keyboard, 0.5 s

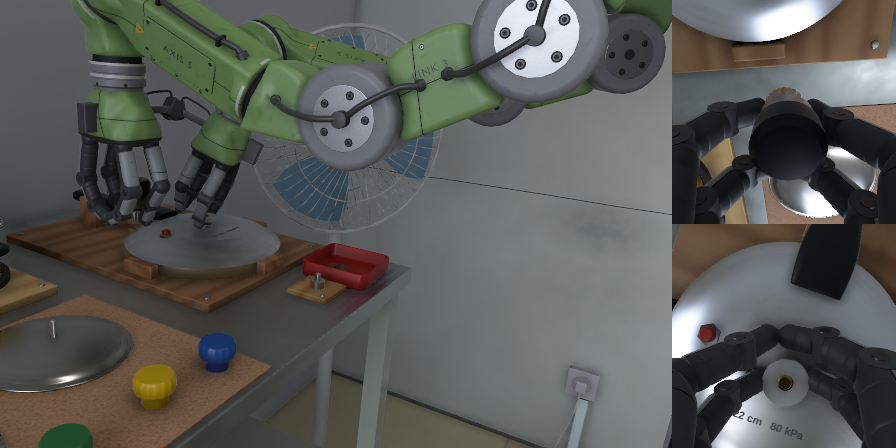R -188 258 847, -37 93 6, 14 0 99, 0, tips 18 -10 143, 18 4 142, -18 22 147, -18 -21 147. L -239 224 688, 0 100 0, 83 0 -56, 19, tips 18 18 145, 18 -17 145, -18 -5 140, -18 5 141. Base. Camera 321, 2 30 95, 100 -8 0

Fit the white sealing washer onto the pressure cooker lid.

R> f6 s1 L> x15
